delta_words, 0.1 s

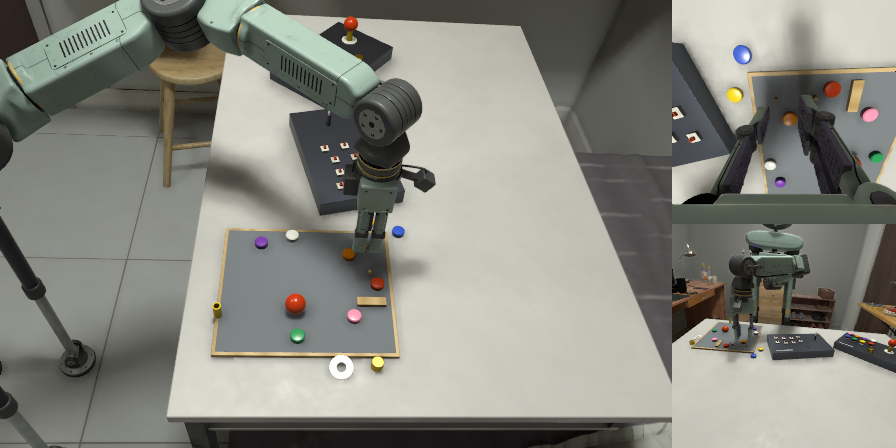R 101 727 605, 0 100 0, -1 0 -100, 35. Camera 789, 5 76 65, 100 -7 0

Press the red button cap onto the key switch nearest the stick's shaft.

R right 2 down 2 near 7 ccw 10
